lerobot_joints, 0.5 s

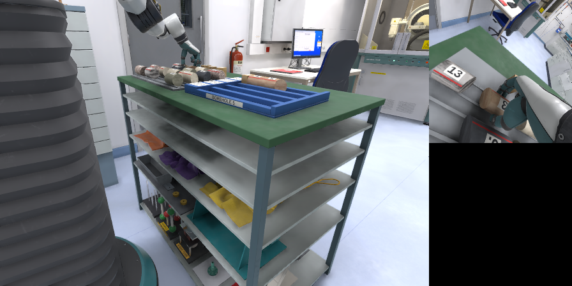R joints 32 39 48 4 -70 63, 445 -669 922, -1 8 -100, 14 -99 -9, 46, tips 15 15 125, 24 76 126, 6 77 126, -10 41 66, -22 39 60. Torso joints 453. Base. Camera -712 -169 1060, 79 -45 -41, -49 -87 1
{"j1.pos": 31.8, "j2.pos": 38.7, "j3.pos": 47.6, "j4.pos": 3.7, "j5.pos": -70.1, "j6.pos": 62.9, "grip.pos": 48, "thumb_x.pos": 15.4, "thumb_y.pos": 15.3, "thumb_z.pos": 124.5, "index_x.pos": 24.3, "index_y.pos": 75.9, "index_z.pos": 125.9, "middle_x.pos": 6.1, "middle_y.pos": 77.3, "middle_z.pos": 125.9, "ring_x.pos": -9.8, "ring_y.pos": 40.7, "ring_z.pos": 65.6, "little_x.pos": -21.6, "little_y.pos": 38.9, "little_z.pos": 59.6, "t1.pos": 453.4, "forward.pos": 0.0, "left.pos": 0.0, "turn_left.pos": 0.0}

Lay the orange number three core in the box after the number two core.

{"j1.pos": 30.9, "j2.pos": 40.1, "j3.pos": 51.8, "j4.pos": 5.4, "j5.pos": -73.4, "j6.pos": 62.2, "grip.pos": 29, "thumb_x.pos": 18.2, "thumb_y.pos": 52.5, "thumb_z.pos": 113.6, "index_x.pos": 21.8, "index_y.pos": 57.9, "index_z.pos": 121.3, "middle_x.pos": 5.3, "middle_y.pos": 58.0, "middle_z.pos": 119.4, "ring_x.pos": -9.7, "ring_y.pos": 40.8, "ring_z.pos": 60.4, "little_x.pos": -20.7, "little_y.pos": 39.5, "little_z.pos": 56.1, "t1.pos": 453.4, "forward.pos": -0.2, "left.pos": 0.1, "turn_left.pos": 0.0}
